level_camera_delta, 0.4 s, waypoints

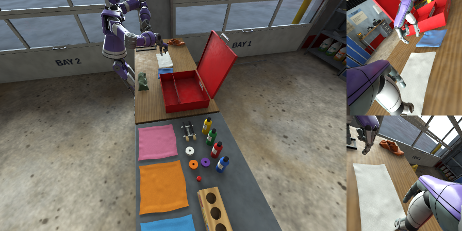R -112 735 1467, 0 100 0, 61 0 79, 25, tips 15 19 124, 15 74 125, 7 44 74, -10 40 66. L -225 740 1676, 1 100 0, -84 1 54, 25, tips 15 -20 124, 15 -74 126, 6 -44 74, -10 -40 66. Base. Camera 1734, -1 76 64, 100 2 0

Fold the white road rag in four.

R527537556502450499501t500500500i500502500m500500500r500500500 L519536455499549499501t500501500i500499500m500500500r500500500 B500500500
